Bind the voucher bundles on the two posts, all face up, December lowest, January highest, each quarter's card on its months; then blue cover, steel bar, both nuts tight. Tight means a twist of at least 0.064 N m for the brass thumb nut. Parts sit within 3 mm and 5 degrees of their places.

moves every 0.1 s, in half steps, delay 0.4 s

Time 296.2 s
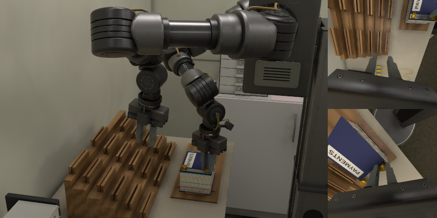C521 R540674558500600500570500429019e510587607 L489637533489599510593514466028e478540476

R500500500500500500507
hold
hold
R500500500500476500500
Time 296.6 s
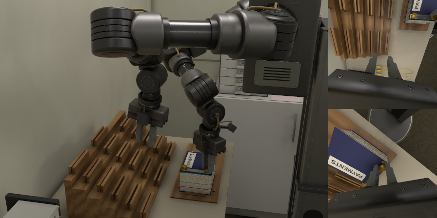C521 R540674558500600500562500422019e511587607 L489637533489599510593514466028e478540476

R500500500500432500500
R500500500500400500500
R500500500500390500500e489470488
R500500500500390500500
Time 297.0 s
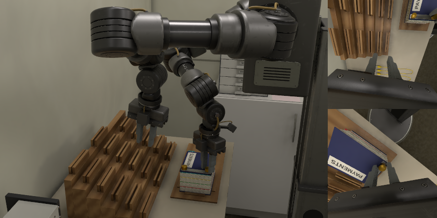C521 R540674558500600500563500423026e511587607 L489637533489599510593514466028e478540476

R502498499500390500500
R501498502500390500500e497494500
R501500502500390500500
R500500500500388500500e502508503
